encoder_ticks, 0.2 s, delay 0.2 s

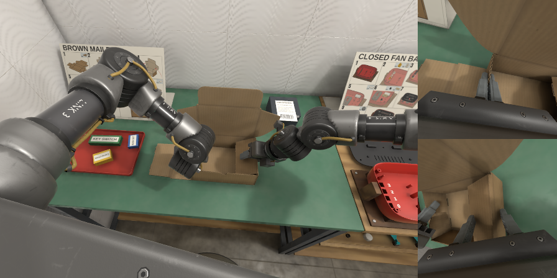R joints 82 20 -115 100 -35 -19 -32, 516 -37 68, 22 41 -88, 27 -90 -35, 55. L joints 80 10 -128 108 -76 -64 29, 521 169 52, 70 11 -71, 15 -99 0, 3. Torso joints 856. Base. Head 14 54. Camera 119 17 692, 57 14 -81, 24 -97 0
2980,2276,737,3186,1645,1836,1682,55,2953,2161,587,3278,1187,1319,2380,3,856,0,0,2048,2207,2663

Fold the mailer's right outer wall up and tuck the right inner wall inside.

2987,2126,702,3113,1449,1758,1857,44,2940,2155,577,3260,1186,1293,2389,5,855,0,0,2048,2207,2662
